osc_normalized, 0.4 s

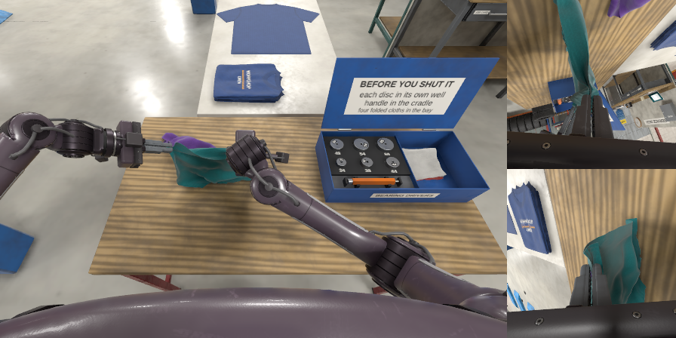R 544 28 215, 64 6 -76, -77 2 -64, 2. L 540 245 237, 35 -75 -57, 92 15 36, 2. Base. Head 0 56. Camera 127 3 749, 55 0 -83, 0 -100 0

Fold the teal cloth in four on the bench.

[-0.223, -0.021, -0.188, -0.013, 0.191, 0.001, 0.94, -0.260, -0.031, -0.203, 0.259, -0.221, -0.180, 0.97, 0.000, 0.000, 0.000, 0.000, 0.000]
